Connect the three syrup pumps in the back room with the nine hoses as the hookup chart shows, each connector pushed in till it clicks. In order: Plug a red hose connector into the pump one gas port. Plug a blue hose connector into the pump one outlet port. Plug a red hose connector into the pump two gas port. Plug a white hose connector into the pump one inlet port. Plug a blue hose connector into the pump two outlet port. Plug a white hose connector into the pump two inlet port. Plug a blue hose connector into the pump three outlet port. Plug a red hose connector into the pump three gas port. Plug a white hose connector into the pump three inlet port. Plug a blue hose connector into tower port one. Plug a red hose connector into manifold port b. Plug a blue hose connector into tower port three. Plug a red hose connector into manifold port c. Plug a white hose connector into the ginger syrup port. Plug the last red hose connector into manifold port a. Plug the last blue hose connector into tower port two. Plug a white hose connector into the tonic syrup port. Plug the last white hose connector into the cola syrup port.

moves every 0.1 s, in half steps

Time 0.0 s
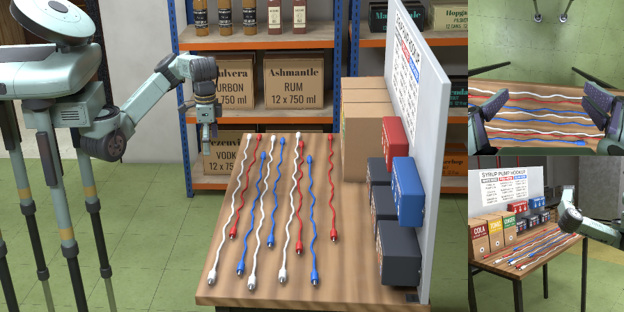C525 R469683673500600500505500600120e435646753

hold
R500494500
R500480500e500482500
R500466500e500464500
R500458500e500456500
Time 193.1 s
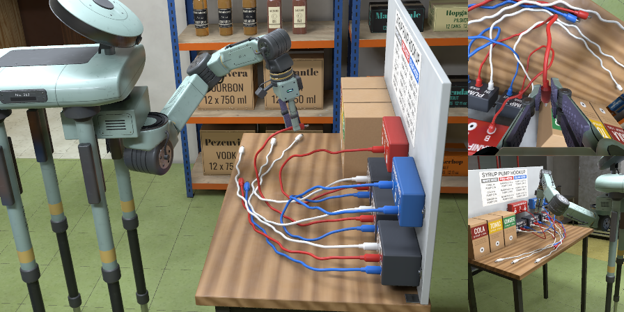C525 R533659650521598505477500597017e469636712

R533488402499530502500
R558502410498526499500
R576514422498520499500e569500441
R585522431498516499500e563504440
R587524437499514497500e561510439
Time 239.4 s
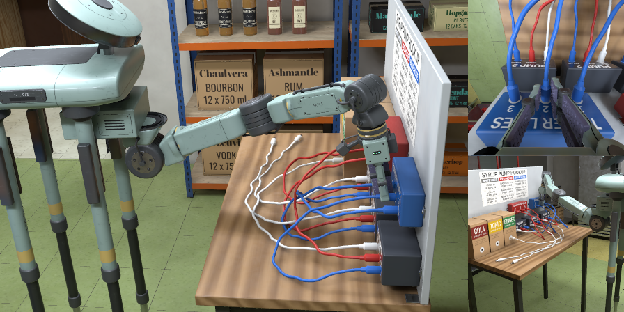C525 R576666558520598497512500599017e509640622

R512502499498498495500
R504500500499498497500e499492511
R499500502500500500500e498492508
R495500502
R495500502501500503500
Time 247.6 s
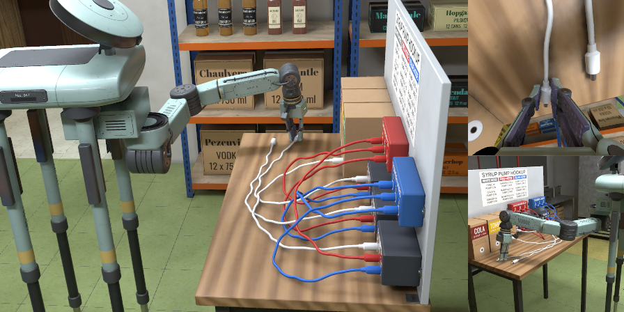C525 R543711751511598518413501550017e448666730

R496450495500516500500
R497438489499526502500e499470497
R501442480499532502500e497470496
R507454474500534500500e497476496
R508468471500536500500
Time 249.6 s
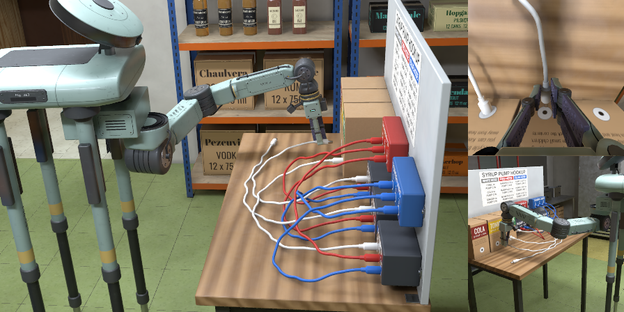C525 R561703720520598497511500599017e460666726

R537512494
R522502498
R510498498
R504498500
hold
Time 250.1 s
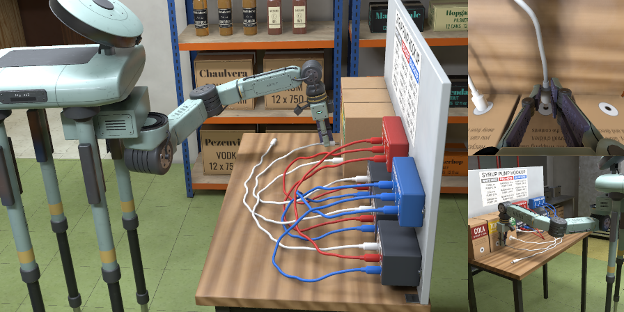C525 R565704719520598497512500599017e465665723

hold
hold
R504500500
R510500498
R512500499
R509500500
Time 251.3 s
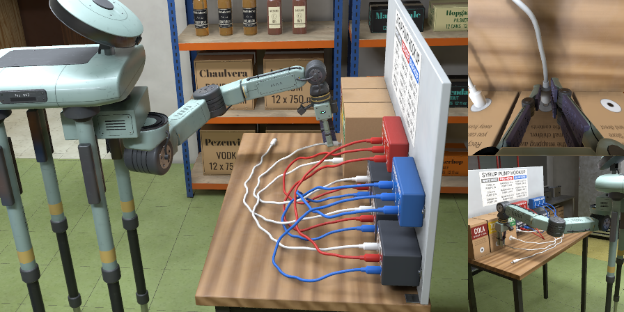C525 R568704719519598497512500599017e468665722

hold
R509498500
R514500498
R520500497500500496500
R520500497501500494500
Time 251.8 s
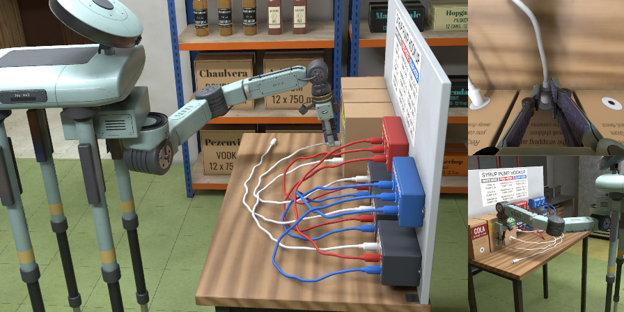C525 R570704719519598497513500599017e470665721

R522500498499500493500
R524502497500500491500
R527500496
R524500497
R522500496
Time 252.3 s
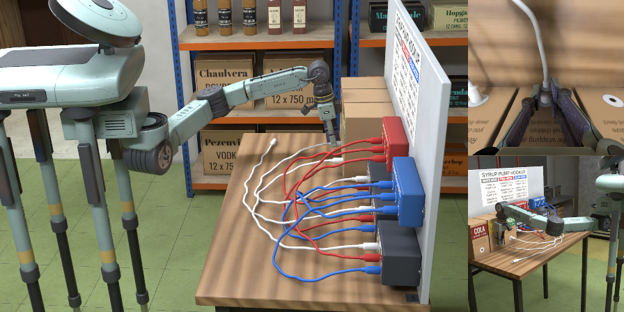C525 R571704719520598497513500599017e471665720

R522500496
hold
R524500497
hold
hold
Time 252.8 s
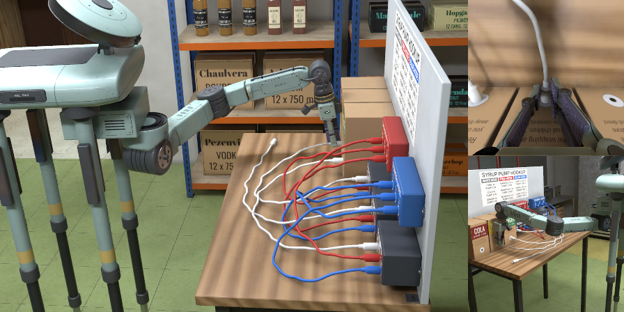C525 R571704718519598497513500599017e472665720

hold
R513500496499500493500
R504500497500500496500
R498500499
R496498498500500500500
R496498498
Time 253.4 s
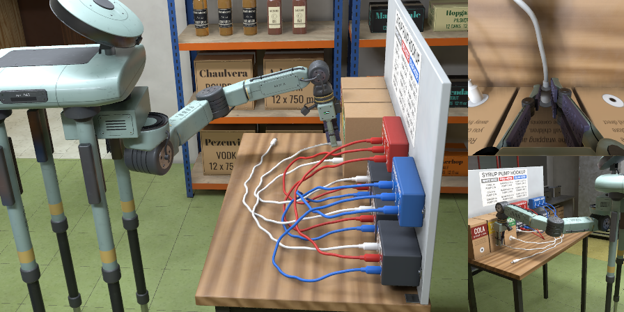C525 R571704718520598498512500599017e471665721

hold
hold
hold
R498498499499502502513
hold
R498498499500500500500
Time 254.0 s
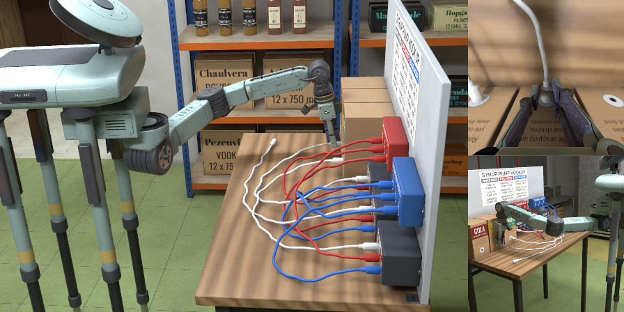C525 R571704718520598497513500599025e471665720

hold
R500502500
hold
R500498500
R497486501e496486500
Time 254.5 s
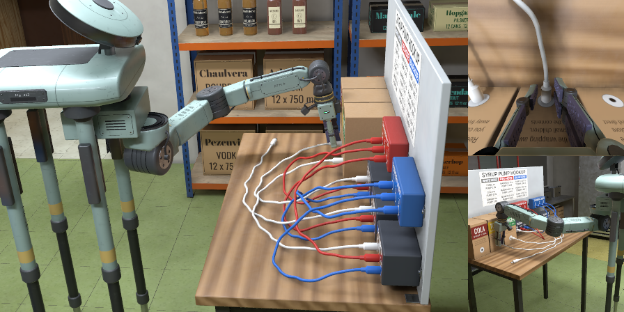C525 R571703718520598498512500599030e471665720

R493472501
R487454504500496500500
R479444505500492500526
R471454512500482500500
R464470517500472500500
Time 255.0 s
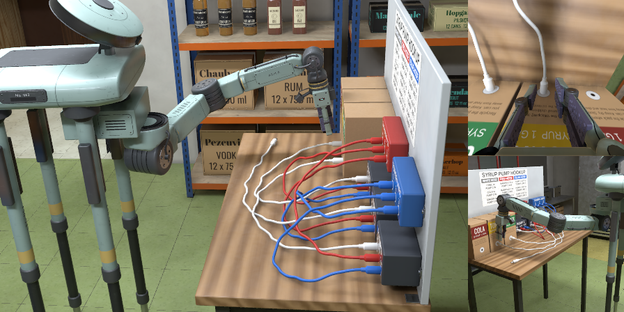C525 R566692720520598500502500600036e468659721

R461486523500466500500e463484515
R459492522500464500500
R459494524499462502500
R459494524499464502500
R459494524500464500500
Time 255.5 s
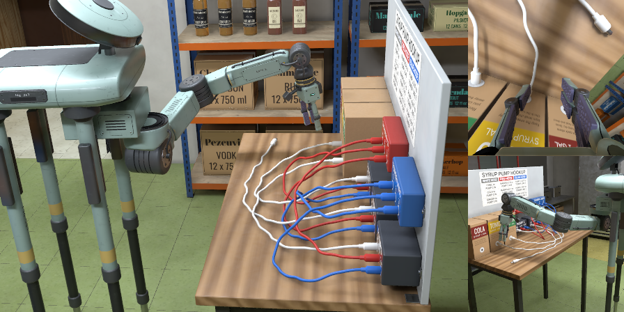C525 R555689727519598507469500595056e458657725

R459494524500462500500e463490510
R459494524500462500500e464488508
R459494524500464500500e467490508
R459496524500464500500e465492507
R459498524500462500500
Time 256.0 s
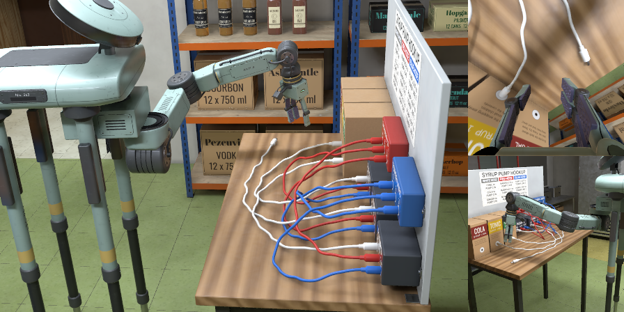C525 R543688733517598513438500578056e448654728

R459500524499464502500
R456502524499462502500
R453506525500462500500
R454510524500464500500e461498505
R452522527500464500500e461500505
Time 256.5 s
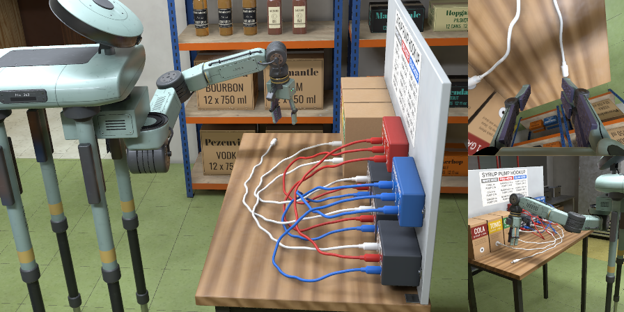C525 R531690740511598518414500552056e438654729

R451532529500466500500e459510506
R456542524500472500500e461518507
R464546517499482502500
R477536510499490502500
R488522505
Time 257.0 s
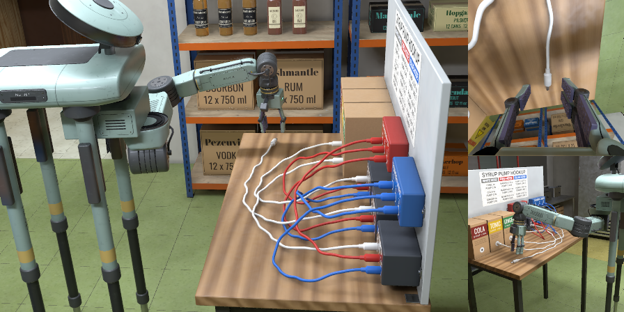C525 R522700745507598520406500534056e429659731

R495510504500498500500
hold
hold
hold
R498510499500500500471
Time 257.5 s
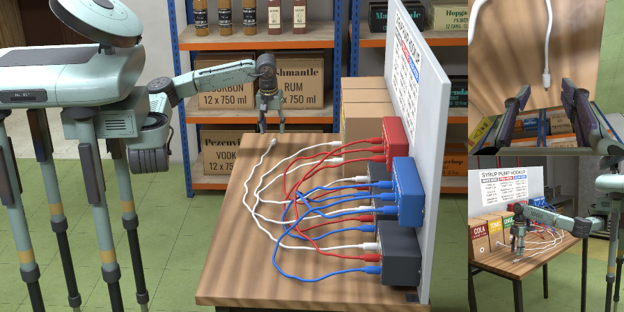C525 R521701745507598520406500534056e428659731

R498524499
R498536499
R500542500e495516502
R499538502
R497530501
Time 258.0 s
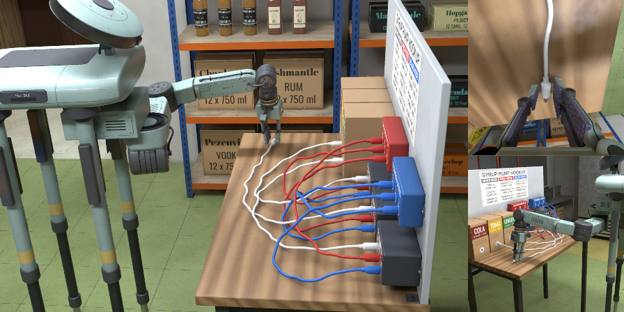C525 R521711745507598520406500534027e427664732

R498518499
R500512500
hold
hold
R500500500500498500473
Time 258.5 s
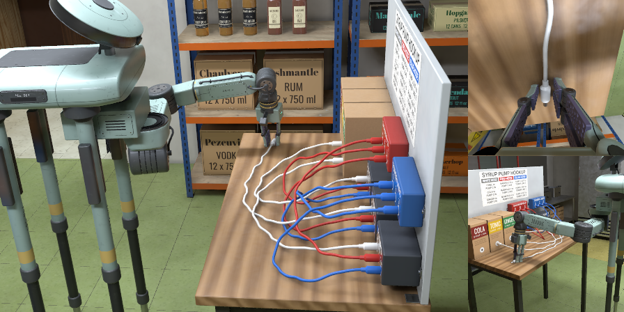C525 R521713745507598520406500534027e427665732

hold
R500500500500500500500
hold
hold
hold
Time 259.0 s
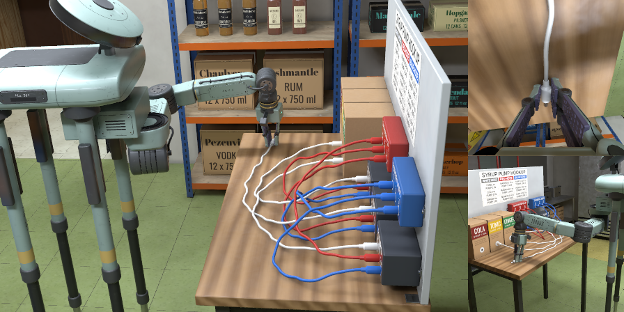C525 R521713745507598520406500533017e427665732

hold
hold
hold
hold
R498486499500504500500
R498470499502510501500
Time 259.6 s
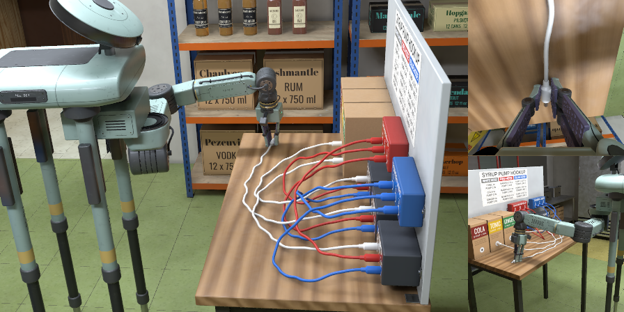C525 R521712745507598520406500534017e427665732

R498452499501518503500
R503438499501526503500e505466496
R512442499501532503500e509468496
R521450502501536503500e518474496
R529466506501536503500
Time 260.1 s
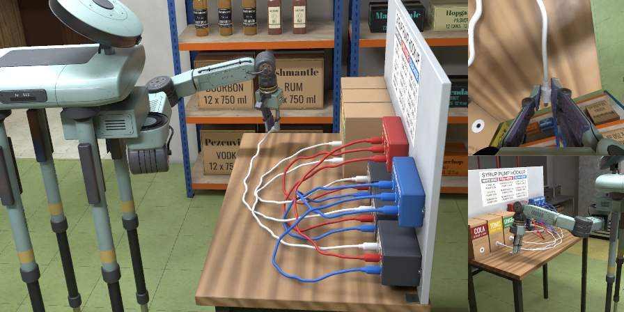C525 R523698745510598519418497556017e429658731

R535476507501536503500
R538486509502536501500
R540490510504536502500
R543494509502536501500
R544498507503536499500
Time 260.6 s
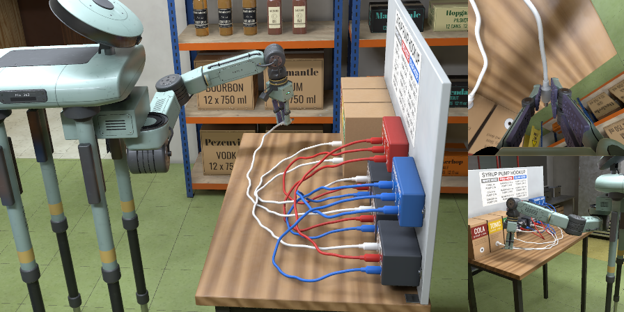C525 R532694747513598516439495579017e438657730

R545502510503536499500e530500495
R545500510502536501500
R546500508502536501500
R546502508503536499500
R545504510503536499500
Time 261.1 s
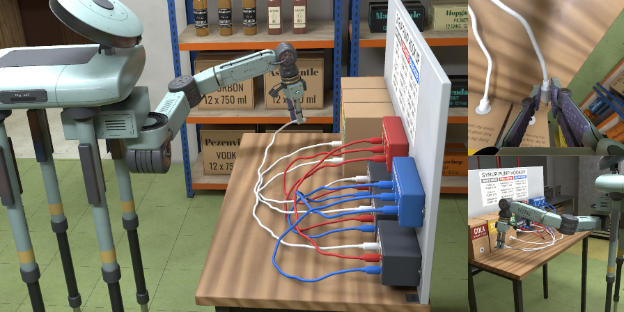C525 R545694750518598511472494596017e449658728

R546506510504536500500
R547512509504534500500
R550518508504534500500
R547528504503530499500e543508486
R546534502504524497500e538510488
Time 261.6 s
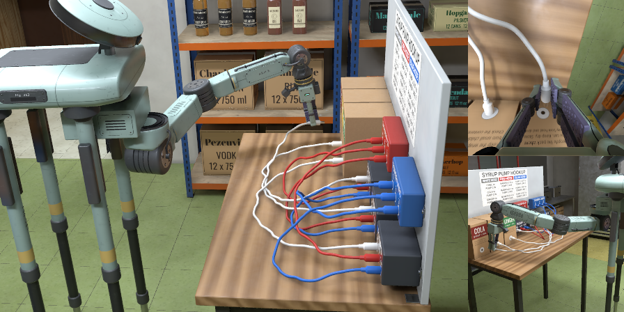C525 R558698752520598507504492600017e461661725

R549532501505516498500
R548524498503510499500
R538512497503506499500
R523502499
R512498499
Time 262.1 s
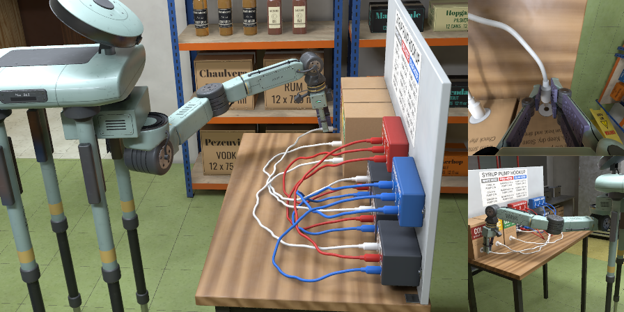C525 R569704751521597508513489599017e472663720

hold
hold
hold
R507500499
R512500499
R512500499
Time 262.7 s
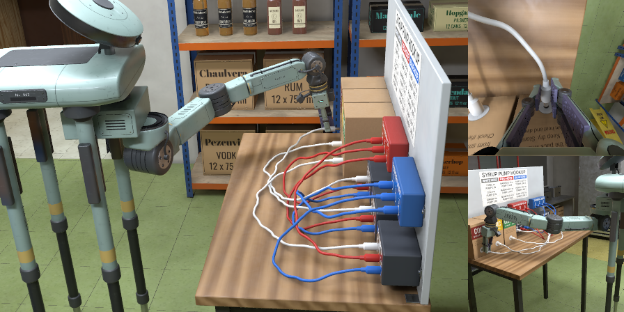C525 R571704751521597508513489599017e474663719

R509500500
R507500499
R508498497
R507498499
hold
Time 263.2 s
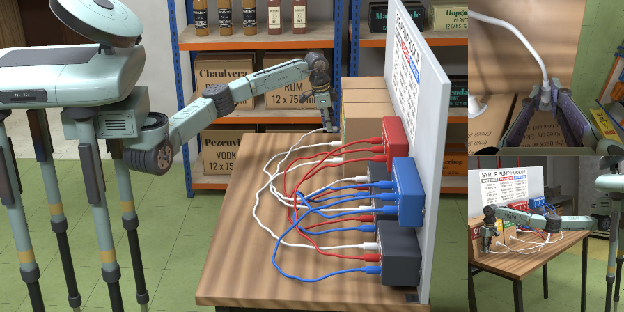C525 R573704751521597508513489599017e476663717

hold
R510498498
R514500498
R520500497500500496500
R520500497499500493500
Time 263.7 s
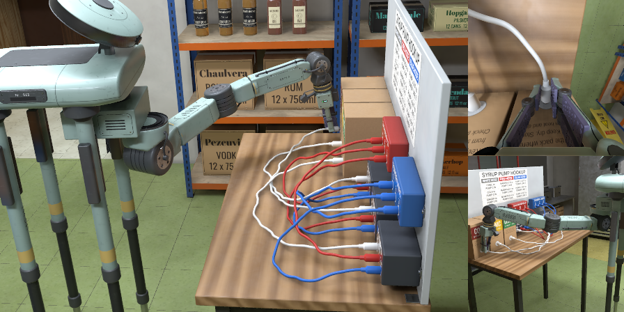C525 R574704751521598508513489599017e478662716

R522500498499502493500
R524500497499502493500
R527500496
R527500496
R522500496
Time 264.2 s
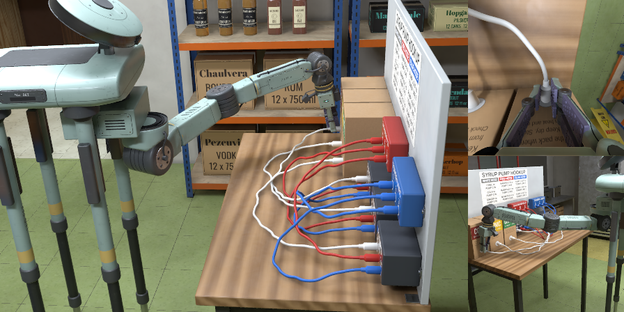C525 R575704751522597507513490599017e480663714

R525500495
hold
R525500495
hold
hold
hold
